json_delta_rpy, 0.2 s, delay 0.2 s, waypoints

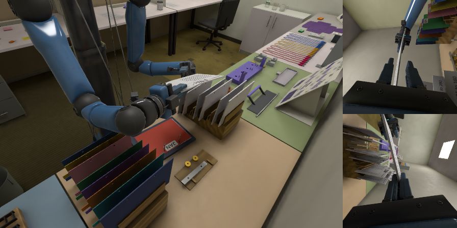R 553 18 308, -13 99 -9, -34 4 94, 8. L 427 169 240, 51 -79 33, 39 -13 -91, 32. Base. Camera 869 -364 656, -50 53 -68, 70 72 5

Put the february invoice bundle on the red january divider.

{"right": {"position": {"x": -0.6, "y": 1.1, "z": 0.0}, "rotation": {"roll": 0.2, "pitch": 0.0, "yaw": 0.0}, "grip": 0.00}, "left": {"position": {"x": 23.2, "y": -37.4, "z": 14.6}, "rotation": {"roll": 0.0, "pitch": 0.4, "yaw": -0.1}}, "base": {"forward": 0.0, "left": -0.4, "turn_left": 0.0}}
